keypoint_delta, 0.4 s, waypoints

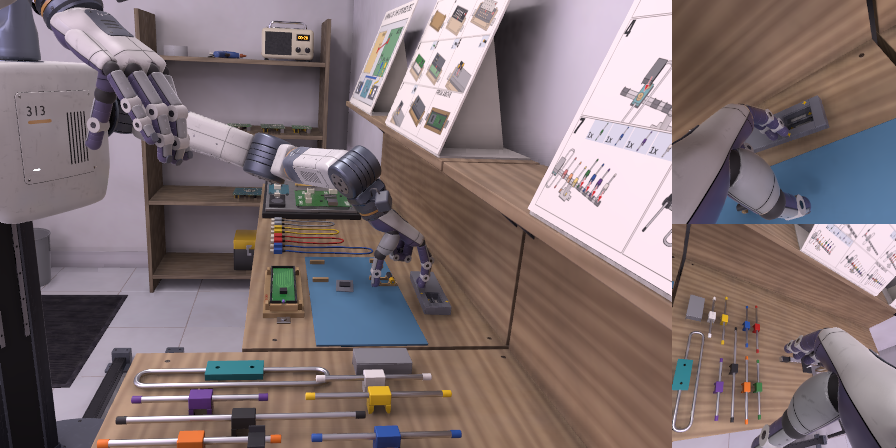R -211 95 589, 0 100 0, 93 0 -38, 96, tips 15 -12 123, 21 106 124, 4 106 125, -13 107 122, -28 104 102. L 133 382 943, -6 100 -2, -96 -6 -28, 76, tips 15 -3 125, 23 -92 126, 6 -96 125, -10 -40 66, -21 -39 59. Base. Camera 1210, 1 28 96, 100 -5 0

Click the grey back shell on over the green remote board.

R500500500 L531482523540510522513490488t500493500i500509500m500512500r500500500l500500500 B500500500
